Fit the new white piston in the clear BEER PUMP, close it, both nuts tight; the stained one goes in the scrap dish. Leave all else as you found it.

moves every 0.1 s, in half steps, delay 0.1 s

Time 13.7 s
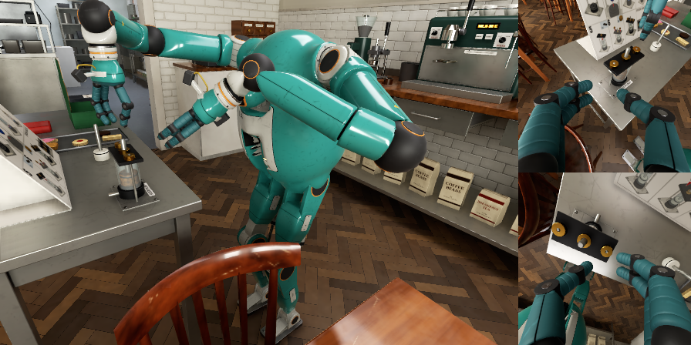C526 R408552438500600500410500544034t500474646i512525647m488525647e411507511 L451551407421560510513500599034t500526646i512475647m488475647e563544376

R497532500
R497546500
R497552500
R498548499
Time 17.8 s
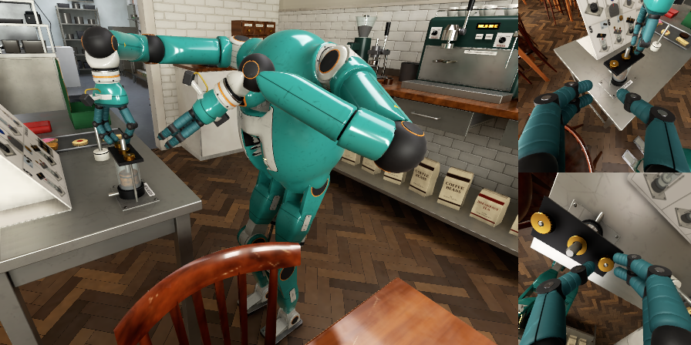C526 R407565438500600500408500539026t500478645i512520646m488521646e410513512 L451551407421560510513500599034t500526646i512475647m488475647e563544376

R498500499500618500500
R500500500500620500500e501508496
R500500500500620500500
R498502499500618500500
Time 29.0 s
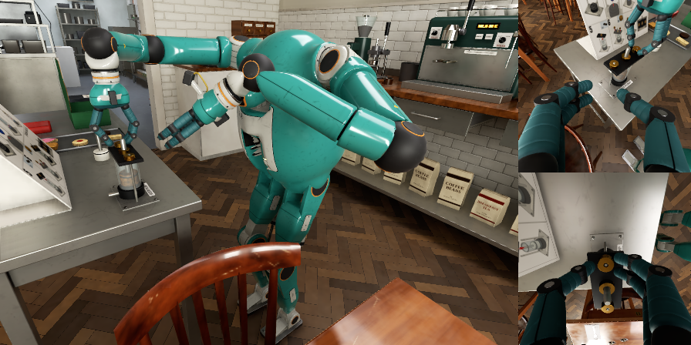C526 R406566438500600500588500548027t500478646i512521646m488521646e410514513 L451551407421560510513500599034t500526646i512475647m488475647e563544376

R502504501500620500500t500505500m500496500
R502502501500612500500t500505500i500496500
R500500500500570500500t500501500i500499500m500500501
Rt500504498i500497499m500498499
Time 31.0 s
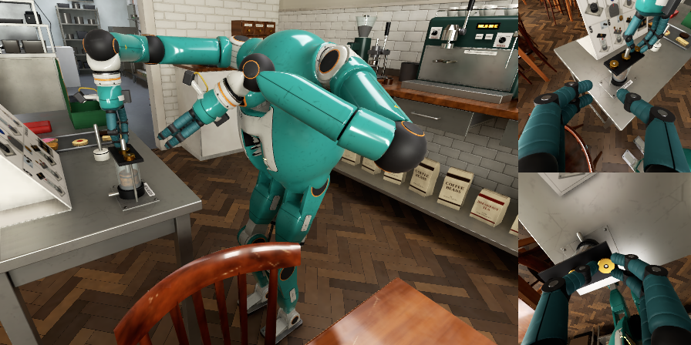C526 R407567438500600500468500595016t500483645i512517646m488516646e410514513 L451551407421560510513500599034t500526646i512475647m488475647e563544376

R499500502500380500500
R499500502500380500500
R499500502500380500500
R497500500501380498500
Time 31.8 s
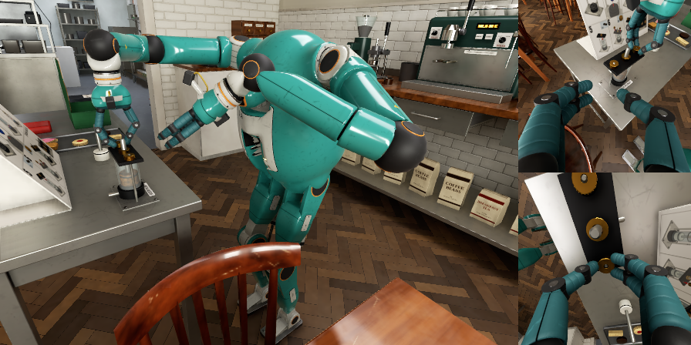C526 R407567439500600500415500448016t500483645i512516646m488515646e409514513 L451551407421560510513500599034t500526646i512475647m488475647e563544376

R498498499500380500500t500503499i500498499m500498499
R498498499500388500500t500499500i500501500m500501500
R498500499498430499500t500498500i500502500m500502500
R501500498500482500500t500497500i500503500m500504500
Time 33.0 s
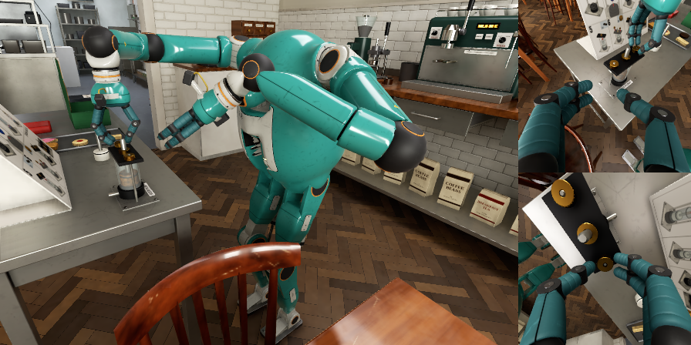C526 R407565438500600500400500494026t500478645i512521646m488521646e410513513 L451551407421560510513500599034t500526646i512475647m488475647e563544376

R500500500500620500500
R500502500500620500500
R500500497500620500500
R498498499500620500500m500501501
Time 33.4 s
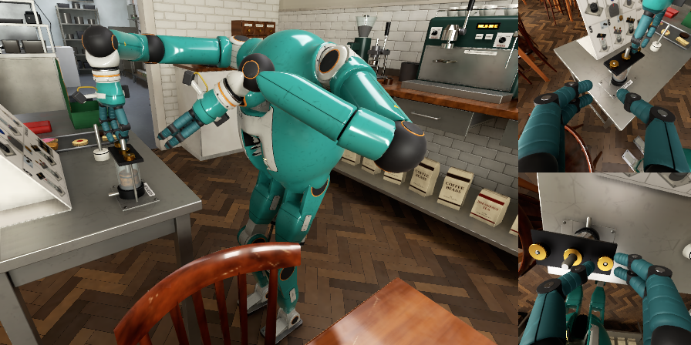C526 R407565438500600500433500574027t500477646i512521646m488521646e410513513 L451551407421560510513500599034t500526646i512475647m488475647e563544376

R498498499502620501500
R497500500502620501500
R500502500500618500500
R499504502500620500500
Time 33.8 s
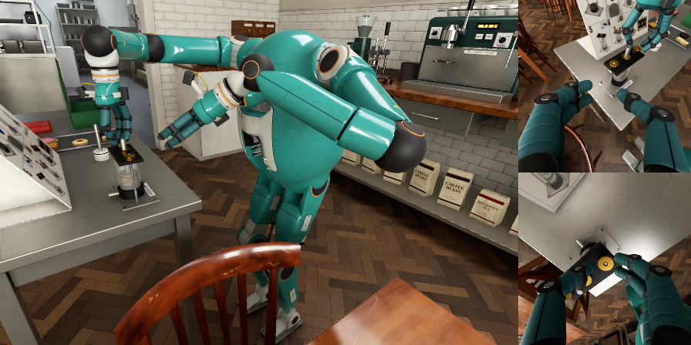C526 R406565438500600500517500599028t500477646i512521646m488522647e410513512 L451551407421560510513500599034t500526646i512475647m488475647e563544376

R499506502500620500500
R499508502500620500500
R500508500502620501500
R500506500502620501500t500504500i500496500m500495500
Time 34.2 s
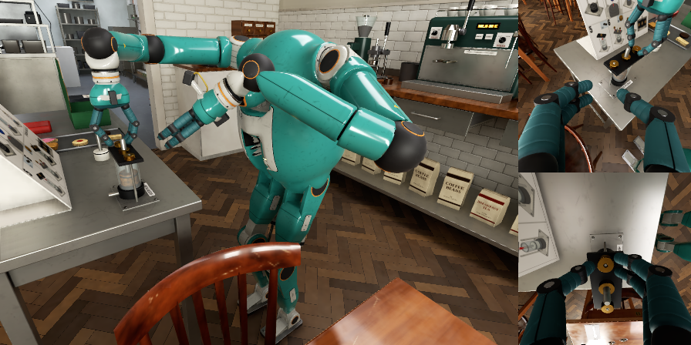C526 R406566438500600500587500549028t500477646i512521646m488522647e410514513 L451551407421560510513500599034t500526646i512475647m488475647e563544376

R500502500500620500500t500505500m500494500
R499500502500612500500t500505500i500496501
R500500503500570500500t500502499i500499500m500498499
R502500501500526500500t500506498i500496499m500495498
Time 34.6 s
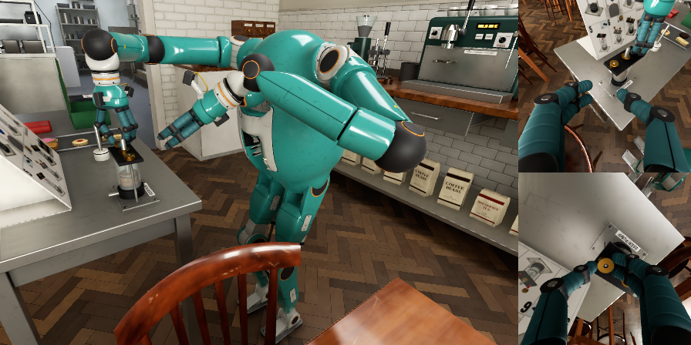C526 R406567438500600500595500468020t500481646i512518647m488517647e410514513 L451551407421560510513500599034t500526646i512475647m488475647e563544376

Rt500511496i500492497m500492497
Rt500513495i500491496m500490496
R500500500500490500500i500491497m500490497
R501500498500450500500t500512495
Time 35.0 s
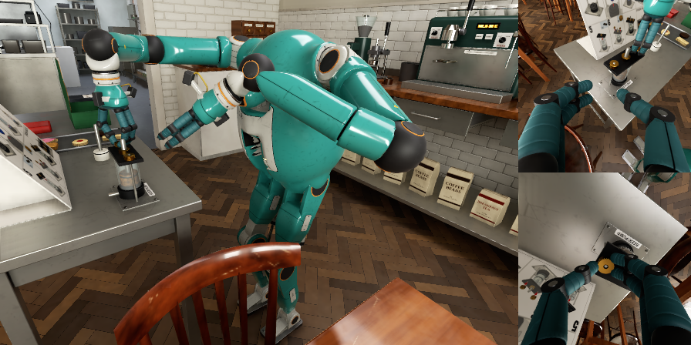C526 R406567439500600500593500464016t500483645i512516646m488516646e409514513 L451551407421560510513500599034t500526646i512475647m488475647e563544376

R500500497500406500500
R501500498500384500500
R501500498500380500500
R501500498500380500500
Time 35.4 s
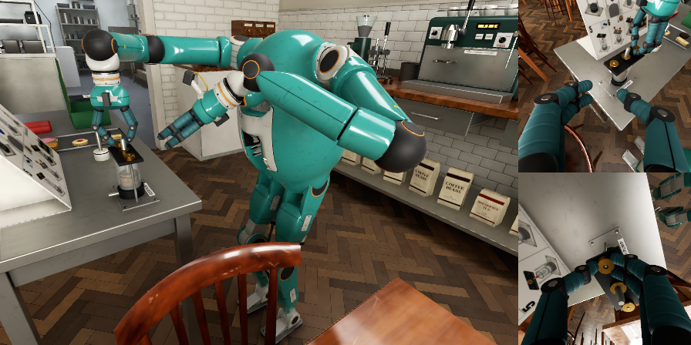C526 R406567438500600500595500532016t500483645i512516646m488515646e410514513 L451551407421560510513500599034t500526646i512475647m488475647e563544376

R501500498500380500500
R501500498500380500500
R501498498500380500500
R502500501500380500500
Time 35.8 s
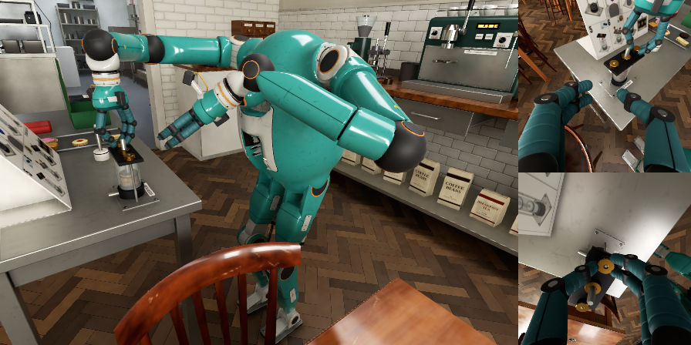C526 R406567438500600500534500594016t500483645i512516646m488515646e410514513 L451551407421560510513500599034t500526646i512475647m488475647e563544376

R502500501498380499500
R502500501500380500500
R502500501500380500500
R500500500500380500500
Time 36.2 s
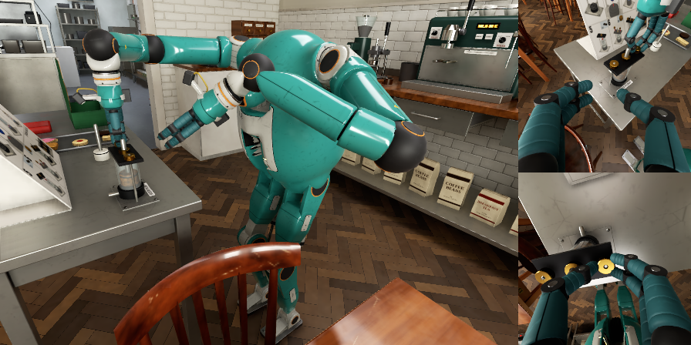C526 R407567438500600500447500585016t500483645i512516646m488515646e410514513 L451551407421560510513500599034t500526646i512475647m488475647e563544376

R499500502500380500500
R499500502500382500500
R499500502500380500500
R499500502500380500500
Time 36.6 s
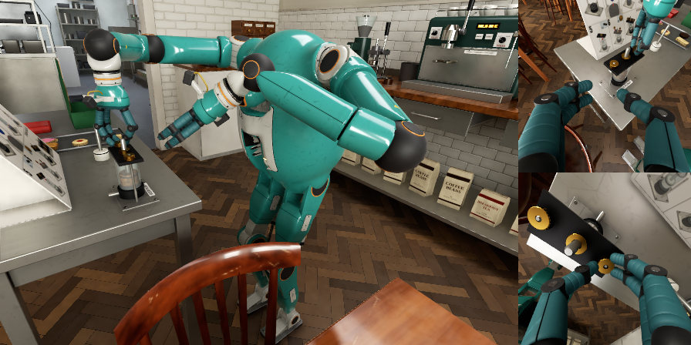C526 R407567438500600500401500512016t500483645i512516646m488515646e410513513 L451551407421560510513500599034t500526646i512475647m488475647e563544376

R499500502501380498500
R497500500501380498500
R497500500498380499500t500509497i500493498m500493498
R497500500498380499500t500503499i500498499m500498499
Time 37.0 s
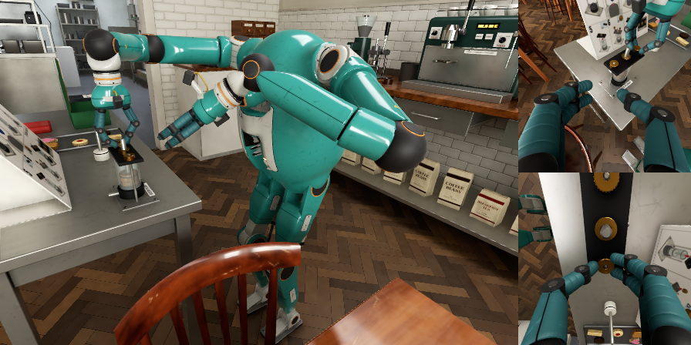C526 R407567439500600500429500430016t500483645i512516646m488515646e410513513 L451551407421560510513500599034t500526646i512475647m488475647e563544376

R498500499500388500500t500499500i500501500m500501500
R498500499500430500500t500498500i500502500m500502500
R500500500500482500500t500497500i500504500m500504500
R500500500500546500500
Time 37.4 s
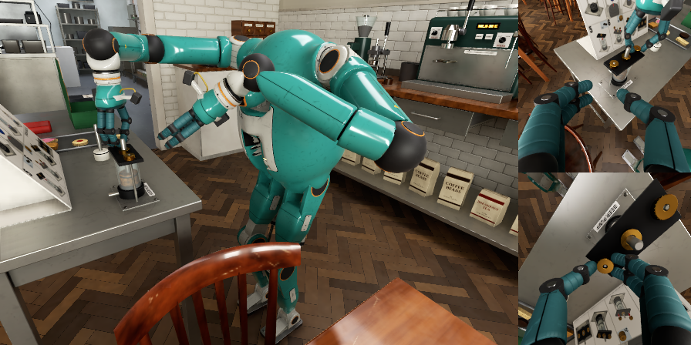C526 R407567439500600500485500401020t500480645i512517646m488517646e409513513 L451551407421560510513500599034t500526646i512475647m488475647e563544376

R500498500500594500500
R501494498500616500500m500503500
R501492498500620500500t500499500i500501500
R501494498500620500500
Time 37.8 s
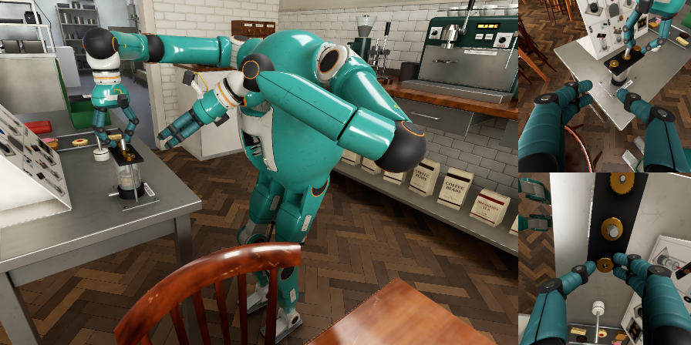C526 R407566438500600500425500433025t500479645i512520646m488520646e409513513 L451551407421560510513500599034t500526646i512475647m488475647e563544376

R501496498500620500500t500499500
R500496500500618500500i500501500
R500496500500620500500
R500498500500620500500
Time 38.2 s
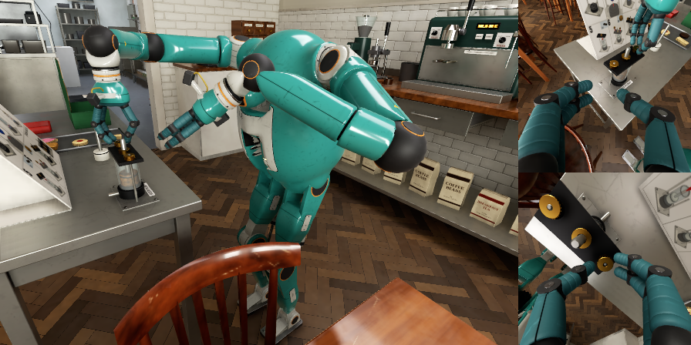C526 R407565438500600499401500516027t500478645i512521646m488521646e410512513 L451551407421560510513500599034t500526646i512475647m488475647e563544376

R501500498500620500500e501506496
R498500499500620500500
R498500499500620500500
R498498499500620500500
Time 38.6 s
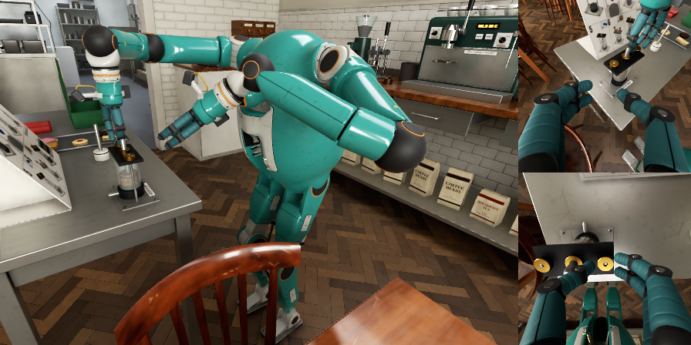C526 R407565438500600500452500588027t500478645i512522646m488521646e410513513 L451551407421560510513500599034t500526646i512475647m488475647e563544376

R500500500501620498500
R500502500501620498500
R499504502502620501500
R499506502502620501500
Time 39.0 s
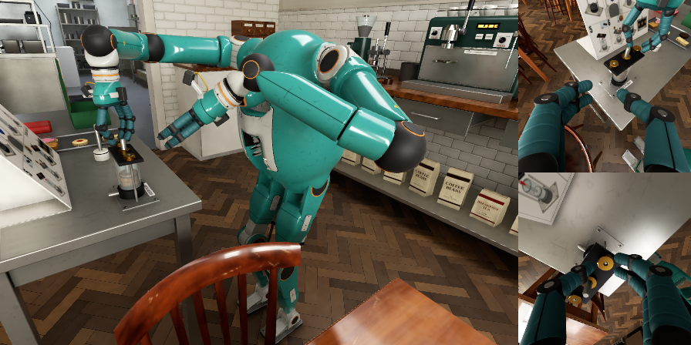C526 R406565438500600500538500592027t500478645i512522646m488521646e410513513 L451551407421560510513500599034t500526646i512475647m488475647e563544376

R499506502500620500500
R499508502500618500500
R499508502500620500500t500504500i500497500m500496500
R500504500500620500500t500505500i500496500m500495500
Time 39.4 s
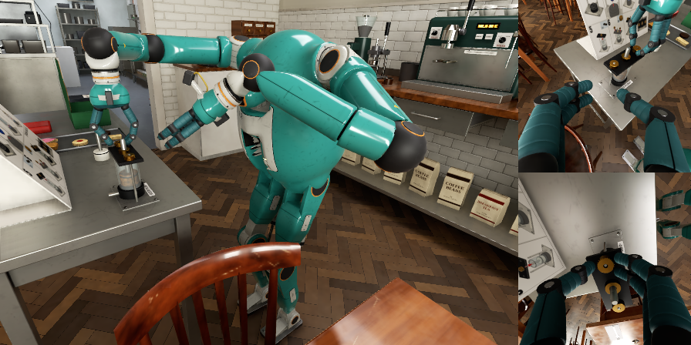C526 R406566438500600500596500528027t500478645i512522646m488521646e410513513 L451551407421560510513500599034t500526646i512475647m488475647e563544376

R500500500500612500500i500496500
R500498500500570500500t500503500i500496500m500497500
R500500500500524500500t500503498i500499499m500498499
Rt500508497i500496498m500495498
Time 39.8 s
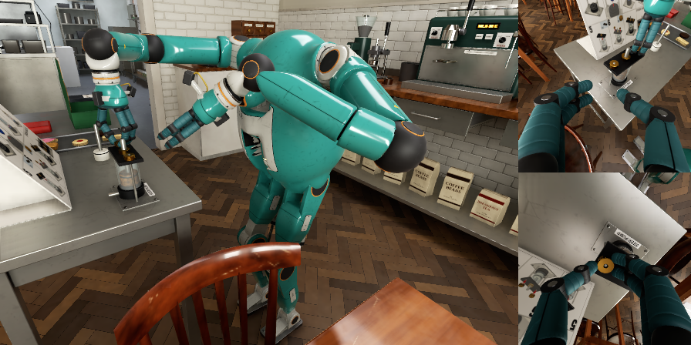C526 R406566438500600500593500464019t500482646i512518646m488517647e409513513 L451551407421560510513500599034t500526646i512475647m488475647e563544376

Rt500512495i500493497m500492497
R500500500500492500500
R501498498500450500500t500511496i500492498m500491497
R501498498500406500500
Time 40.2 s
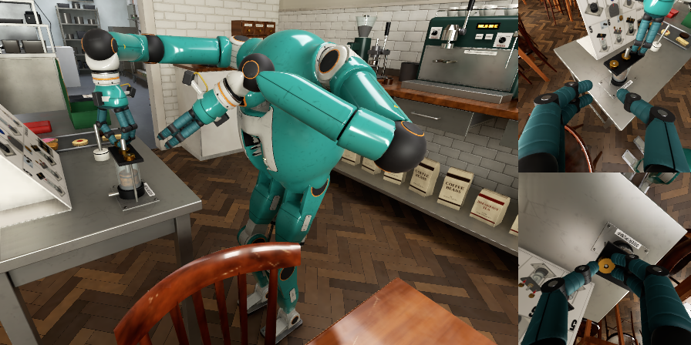C526 R406567438500600500596500471016t500484645i512517645m488516646e409513513 L451551407421560510513500599034t500526646i512475647m488475647e563544376

R501498498500384500500
R501498498500380500500t500511496
R501498498500380500500
R502498501500380500500
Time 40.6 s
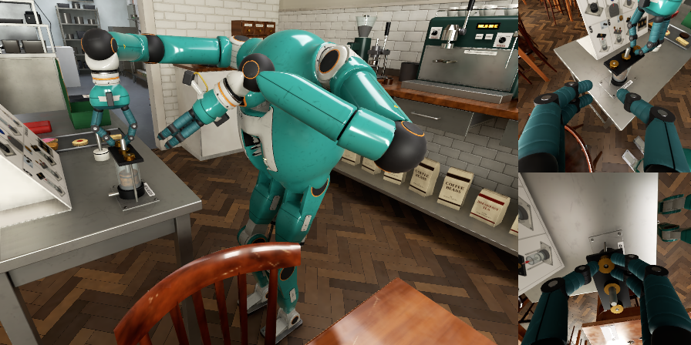C526 R406567438500600500585500553016t500483645i512517646m488516646e410513513 L451551407421560510513500599034t500526646i512475647m488475647e563544376

R502498501500380500500
R500498500500382500500
R500498500500380500500
R502498501498380499500
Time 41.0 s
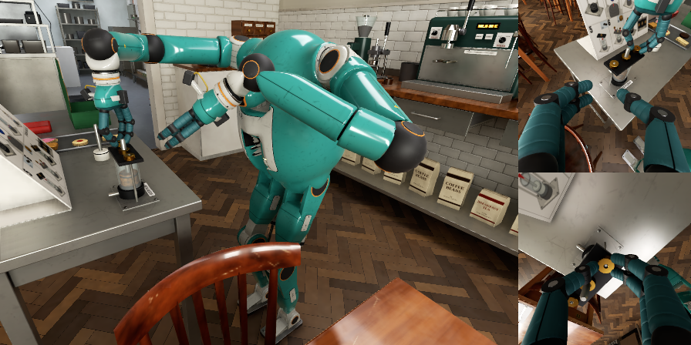C526 R407566438500600500512500599016t500483645i512517646m488516646e410513512 L451551407421560510513500599034t500526646i512475647m488475647e563544376

R500500500498380499500
R499500502500380500500
R499498502500380500500
R499498502500382500500
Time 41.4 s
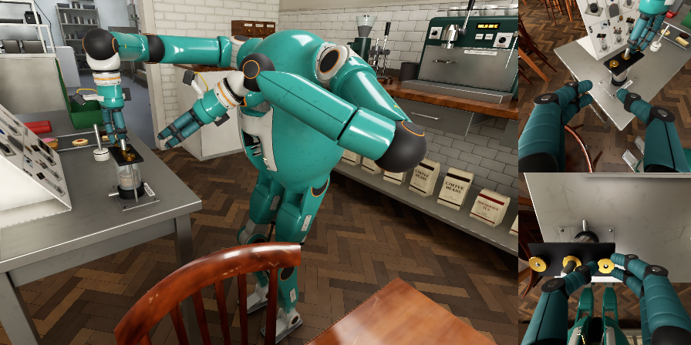C526 R407566438500600500430500571016t500483645i512516646m488516646e410513513 L451551407421560510513500599034t500526646i512475647m488475647e563544376

R499498502498380499500
R499498502498380499500
R497498500500380500500
R498498499500380500500
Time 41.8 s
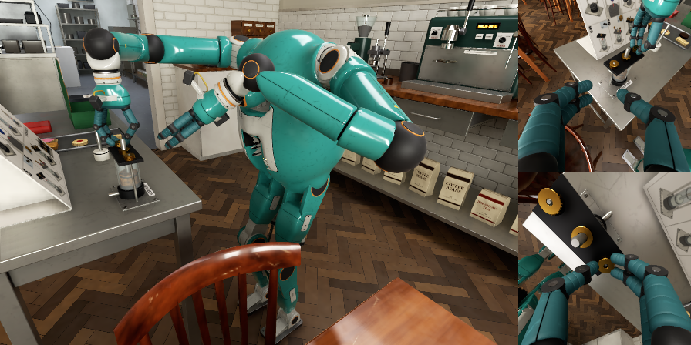C526 R407566438500600500401500489016t500483645i512516646m488515646e409513513 L451551407421560510513500599034t500526646i512475647m488475647e563544376

R498498499500382500500
R498498499498380499500
R498498499498380499500
R498496499500388500500
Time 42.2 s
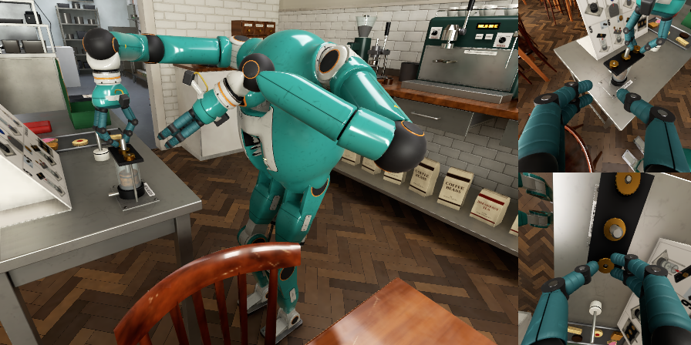C526 R407566439500600500446500416016t500483645i512516646m488515646e409513513 L451551407421560510513500599034t500526646i512475647m488475647e563544376

R500494500500430500500
R500494500500474500500
R500494500
hold
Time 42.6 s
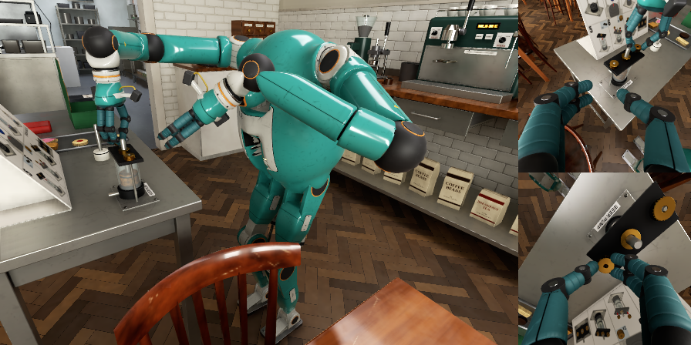C526 R406565439500600500486500401016t500483645i512516646m488515646e409513513 L451551407421560510513500599034t500526646i512475647m488475647e563544376

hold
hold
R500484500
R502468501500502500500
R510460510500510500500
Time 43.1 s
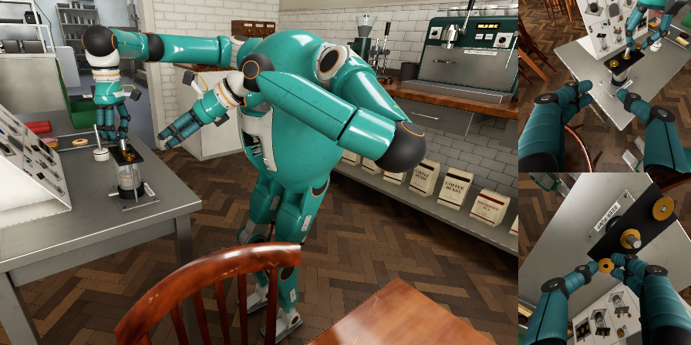C526 R407564439500600500486500401016t500483645i512516646m488515646e410512513 L451551407421560510513500599034t500526646i512475647m488475647e563544376

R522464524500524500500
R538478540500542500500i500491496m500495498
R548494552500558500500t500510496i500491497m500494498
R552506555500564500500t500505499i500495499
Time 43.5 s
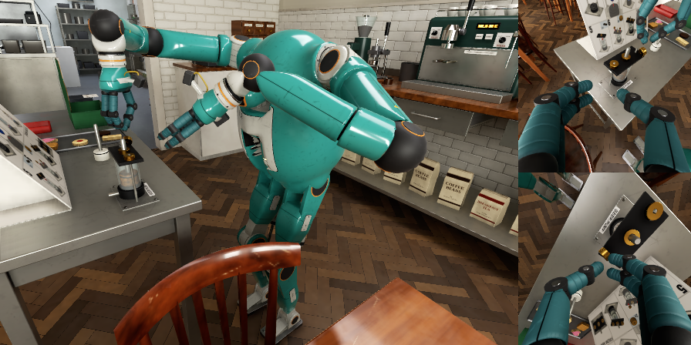C526 R411556443500600500468500405001t500492642i512511644m488509644e408508518 L451551407421560510513500599034t500526646i512475647m488475647e563544376

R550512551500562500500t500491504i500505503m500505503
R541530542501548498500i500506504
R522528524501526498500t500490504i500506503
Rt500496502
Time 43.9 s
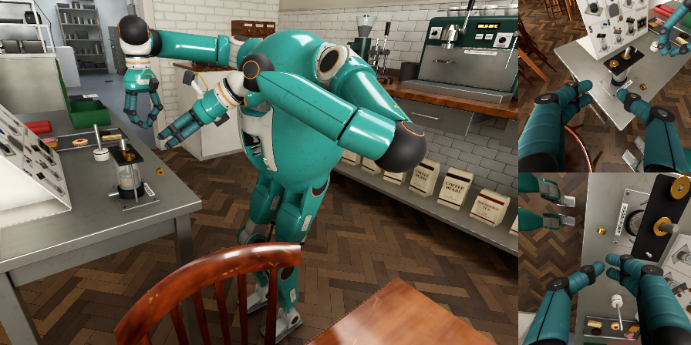C526 R422560454499600499431499427005t500489644i512511645m488511645e405510527 L451551407421560510513500599034t500526646i512475647m488475647e563544376

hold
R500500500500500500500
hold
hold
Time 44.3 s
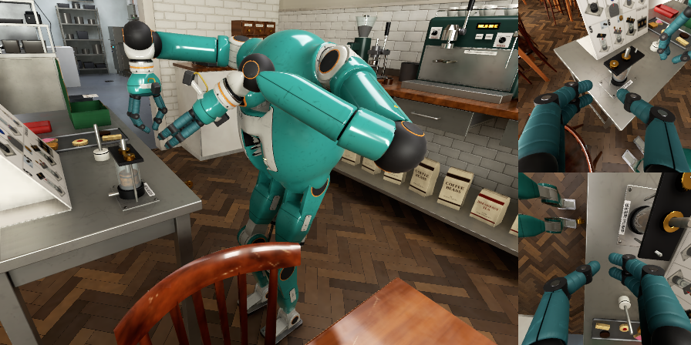C526 R423561455500600500429500430012t500485646i512514647m488513646e404510528 L451551407421560510513500599034t500526646i512475647m488475647e563544376

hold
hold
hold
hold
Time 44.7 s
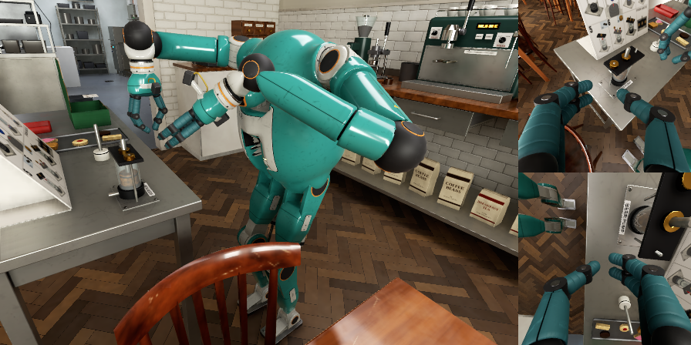C526 R423561455500600500429499430012t500485646i512514647m488513646e404510528 L451551407421560510513500599034t500526646i512475647m488475647e563544376

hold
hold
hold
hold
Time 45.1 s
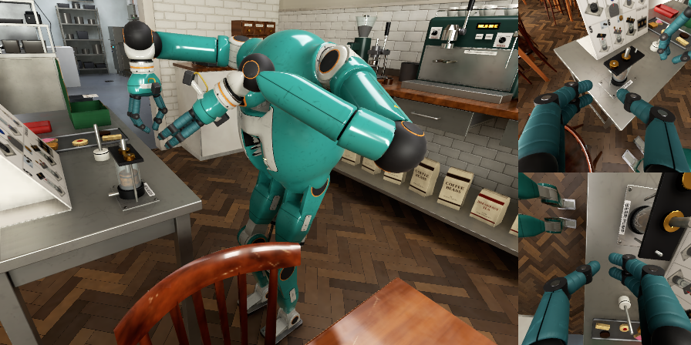C526 R422561455500600500429500430012t500485646i512514647m488513646e404510528 L451551407421560510513500599034t500526646i512475647m488475647e563544376

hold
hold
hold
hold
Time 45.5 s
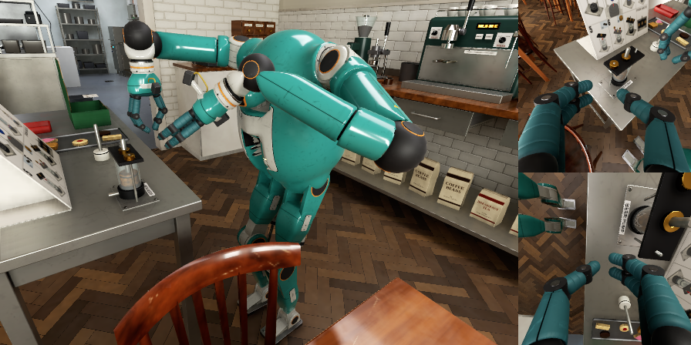C526 R422561455500600500429499430012t500485646i512514647m488513646e404510528 L451551407421560510513500599034t500526646i512475647m488475647e563544376

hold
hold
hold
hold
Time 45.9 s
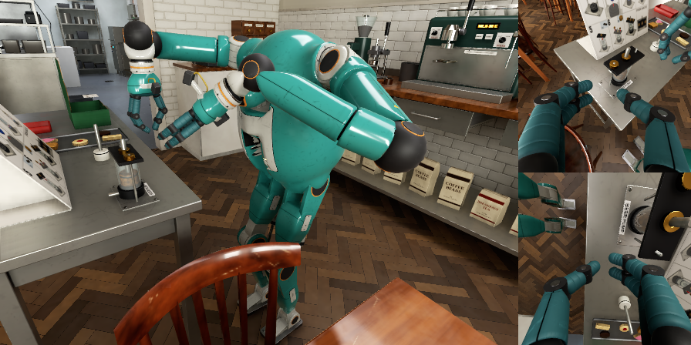C526 R423561455500600500429499430012t500485646i512514647m488513646e404510528 L451551407421560510513500599034t500526646i512475647m488475647e563544376

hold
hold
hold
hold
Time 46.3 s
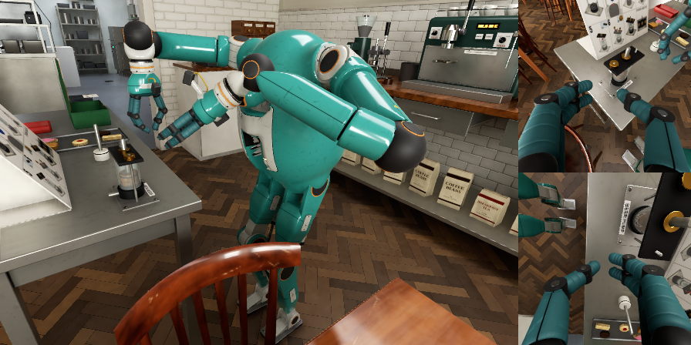C526 R423561455500600500429499430012t500485646i512514647m488513646e404510528 L451551407421560510513500599034t500526646i512475647m488475647e563544376

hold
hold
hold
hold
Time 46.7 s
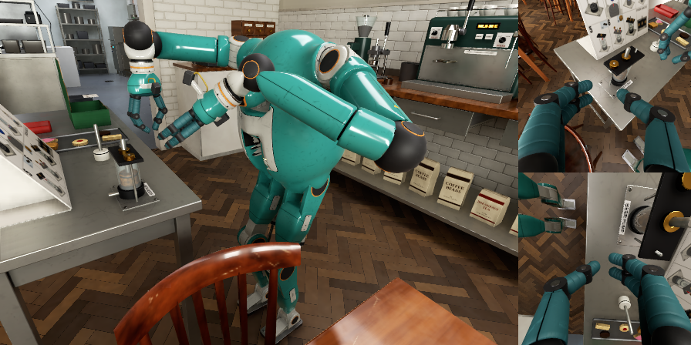C526 R423561455500600500429499430012t500485646i512514647m488513646e404510528 L451551407421560510513500599034t500526646i512475647m488475647e563544376

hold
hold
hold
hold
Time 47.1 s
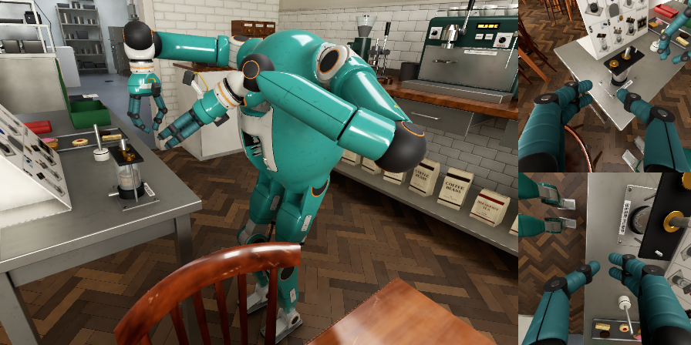C526 R423561455500600500429499430012t500485646i512514647m488513646e404510528 L451551407421560510513500599034t500526646i512475647m488475647e563544376

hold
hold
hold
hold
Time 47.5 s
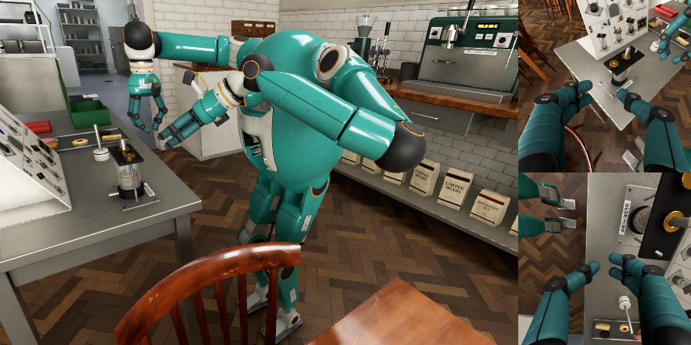C526 R423561455500600500429499430012t500485646i512514647m488513646e404510528 L451551407421560510513500599034t500526646i512475647m488475647e563544376

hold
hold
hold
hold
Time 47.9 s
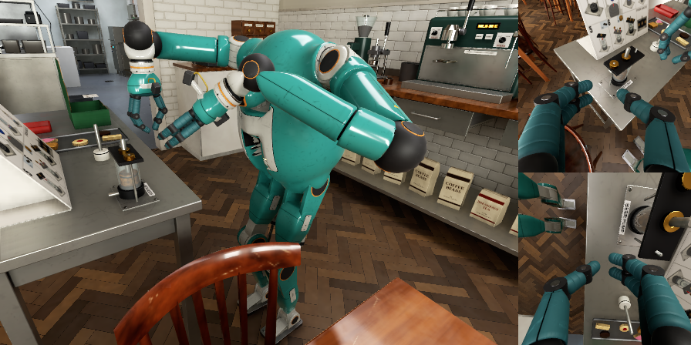C526 R423561455500600500429499430012t500485646i512514647m488513646e404510528 L451551407421560510513500599034t500526646i512475647m488475647e563544376

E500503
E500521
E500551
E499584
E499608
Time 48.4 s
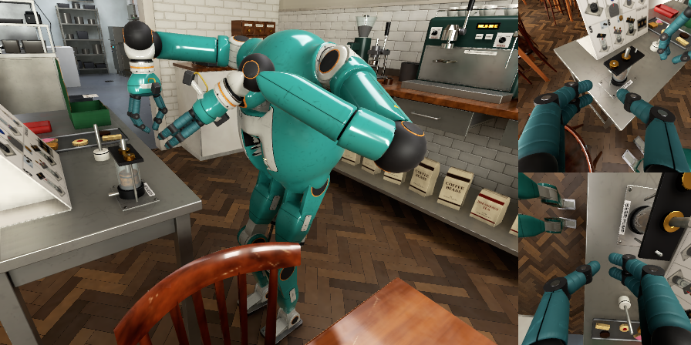C526 R423561455500600500429499430012t500485646i512514647m488513646e404510528 L451551407421560510513500599034t500526646i512475647m488475647e563544376

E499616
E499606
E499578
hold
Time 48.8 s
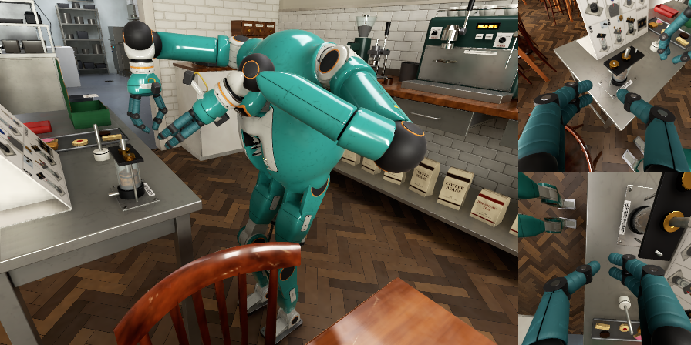C526 R423561455500600500429499430012t500485646i512514647m488513646e404510528 L451551407421560510513500599034t500526646i512475647m488475647e563544376

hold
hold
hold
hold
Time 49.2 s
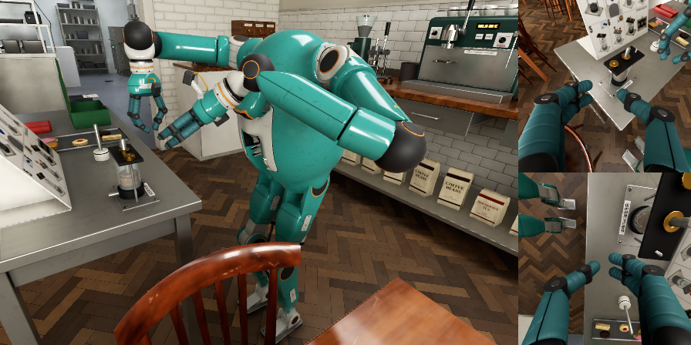C526 R423561455500600500429499430012t500485646i512514647m488513646e404510528 L451551407421560510513500599034t500526646i512475647m488475647e563544376

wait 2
B500500501
B500500503
B500500507
B500500512
B500500516
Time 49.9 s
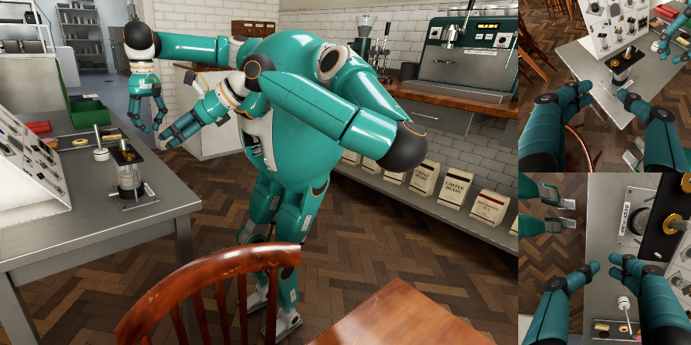C526 R423561454500600500430499429012t500485646i512514647m488513646e404510527 L452551406420560510512500599034t500526646i512475647m488475647e564544376

B500500520
B500500524
B500500528
B500500532
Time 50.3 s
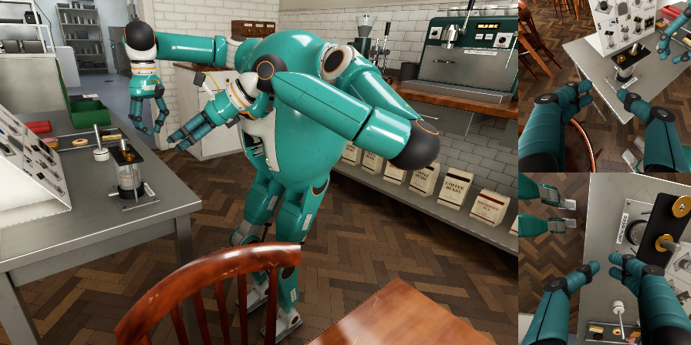C526 R426561448500600500434500425012t500485646i512514647m488513646e403510519 L458551402420560505506500600034t500526646i512475647m488475647e572544379

B500500535
B500500539
B500500543
B500500547
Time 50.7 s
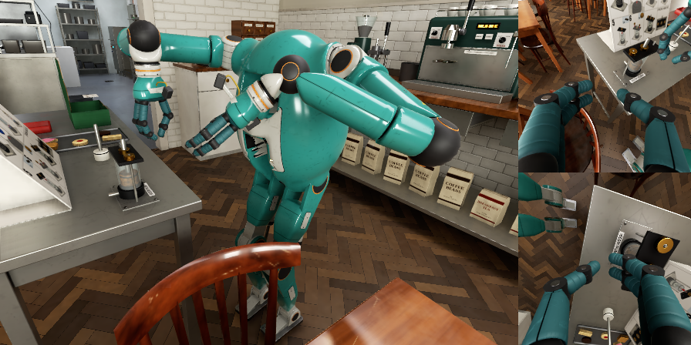C526 R433561439500600500442500418012t500485646i512514647m488513646e402510507 L469551396420560496495500600034t500526646i512475647m488475647e585544385

B500500550
B500500553
B500500557
B500500560
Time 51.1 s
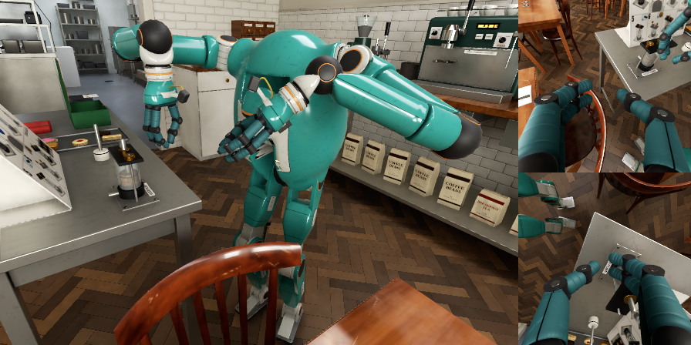C526 R444561426500600500455500411012t500485646i512514647m488513646e403510488 L486551389421560484480500598034t500526646i512475647m488475647e602544396

B500500563
B500500565
B500500569
B500500571
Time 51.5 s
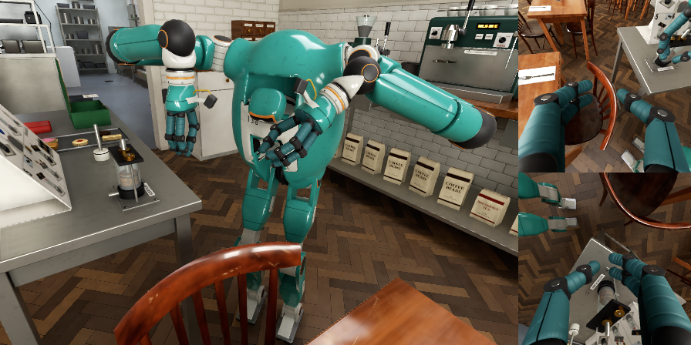C526 R460561412500600500473500404012t500485646i512514647m488513646e408510466 L509551384426560470462500593034t500526646i512475647m488475647e621544413

B500500574
B500500575
B500500578
B500500579
